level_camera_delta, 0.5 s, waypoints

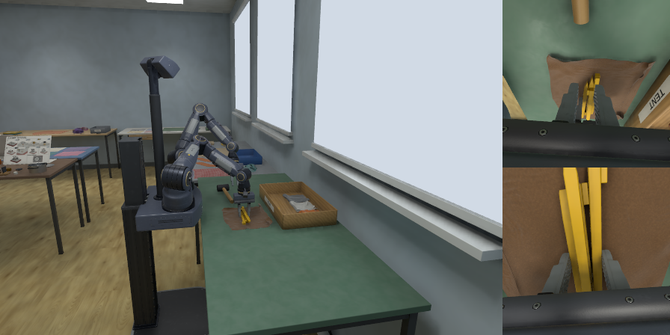R -39 666 1555, 0 100 0, -98 0 -20, 38. L -97 548 1738, 8 92 -38, 98 0 20, 20. Base. Camera 688, 0 25 97, 100 0 0

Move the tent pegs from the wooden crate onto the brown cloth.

R501504501500500500494 B500500500
